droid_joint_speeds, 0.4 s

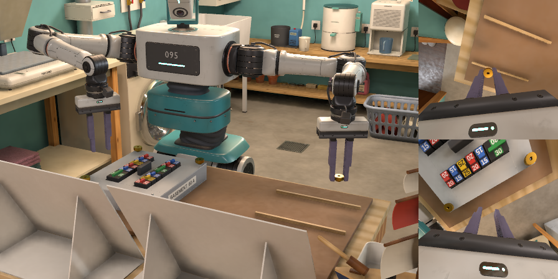R joints 103 35 -102 114 -82 82 -155, 394 -119 111, 1 -1 -100, 79 -61 1, 37. L joints 98 107 -93 99 -92 95 20, 271 606 106, 0 1 -100, 46 -89 -1, 26. Torso joints 346. Base. Camera 1746 979 749, -83 -44 -34, -46 89 -1

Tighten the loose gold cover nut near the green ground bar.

[0.02, -0.39, 0.11, 0.49, -0.01, -0.08, -0.10, 0.71, -0.09, -0.48, 0.04, 0.36, 0.08, -0.05, 1.66, 1.00, -0.005, 0.000, 0.000, 0.000]
